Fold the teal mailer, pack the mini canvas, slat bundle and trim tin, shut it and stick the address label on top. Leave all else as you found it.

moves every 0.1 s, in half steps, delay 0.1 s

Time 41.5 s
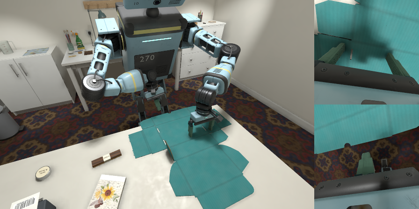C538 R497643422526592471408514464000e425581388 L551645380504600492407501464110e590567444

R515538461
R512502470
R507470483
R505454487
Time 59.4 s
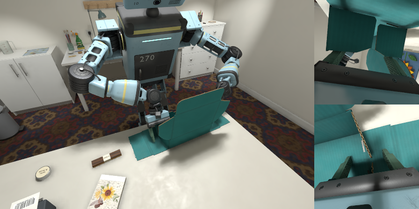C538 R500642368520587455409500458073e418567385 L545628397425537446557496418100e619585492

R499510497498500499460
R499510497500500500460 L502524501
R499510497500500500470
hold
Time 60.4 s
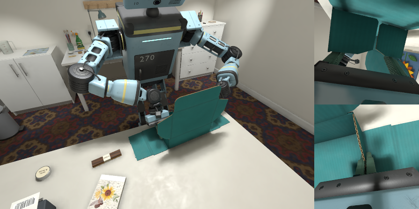C538 R500642368520587455409499458003e418566385 L545628397425538446557496418099e619585492

L553454519495528479500e520448508
L575468529487544463500
L585478531484550457500
L580484531486546460500
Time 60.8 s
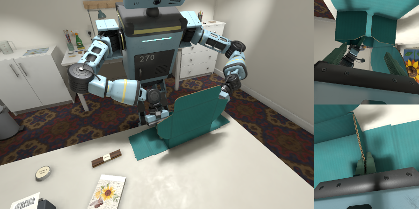C538 R500642368520587455409500458003e418566385 L556620401423548459539485409100e623576494

L551490518491530475500
L517498505
hold
hold
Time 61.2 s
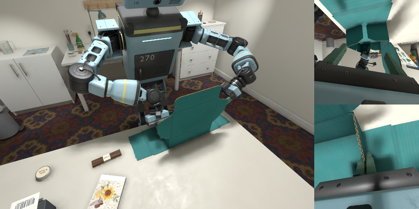C538 R500642368520587455409500458003e418566385 L567618406425560472514473405100e624571495

L500502500
R497512497 L504504501500504496460
R497516497 L522516511497522480460
R497520497 L542528519493540463460
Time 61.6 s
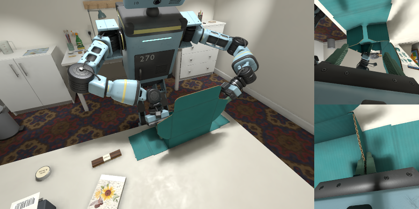C538 R500642368520587455409500458003e418566385 L568618407426563474509472405086e624571495

R497522497 L552534520491548456471
L553534523492550454500
L553532523490550453500
L553532523490550453500e501480486
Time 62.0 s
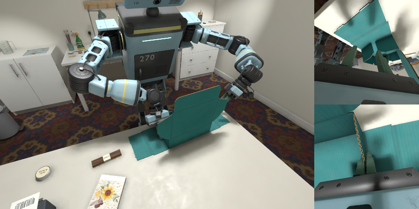C538 R500642368521587455409500458003e418566385 L580625412445583493465469411050e624568490

L551532522492550454500
L553532523492550454500
L553532523490550453500
L551534522490550453500
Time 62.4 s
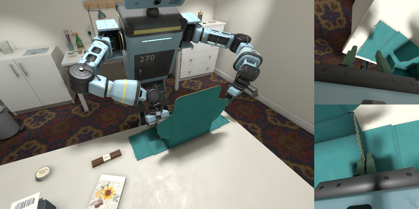C538 R500642368521587455409500458003e418566385 L592632417475597502426483435050e624565489

L539542515493540463500
L527550508498526473500
L512544503500512485500
L502534501500504494500
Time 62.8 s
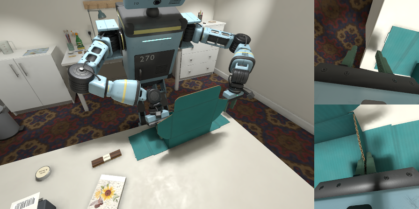C538 R500642368521587455409500458003e418567385 L599641421500600501410501457050e624565490

L499526497
L499522497
L501514498
L501510498
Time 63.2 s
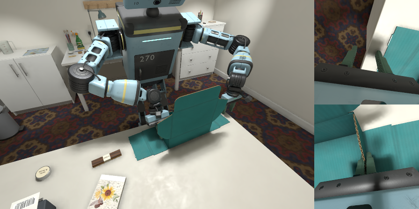C538 R500642368521587455409500458003e418566385 L599645421502600501409502458050e624567489

hold
hold
L495508496
L489508496
L482508491
